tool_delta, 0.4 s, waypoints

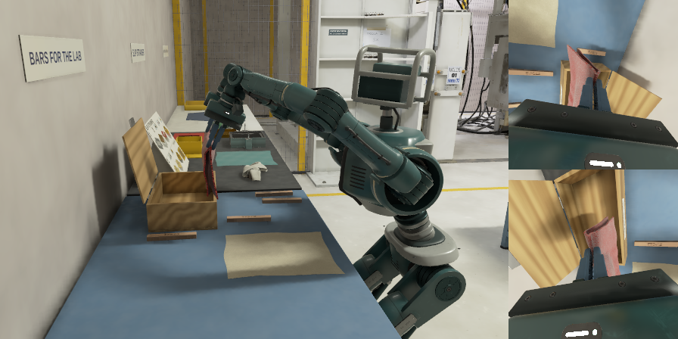R -154 270 1443, -43 90 -4, 90 43 9, 4. L -126 269 1206, -43 90 -4, -90 -43 -9, 4. Base. Camera 563, 0 28 96, 100 0 0

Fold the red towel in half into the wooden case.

R499500500499501500496 L501500500501500500496 B504492500
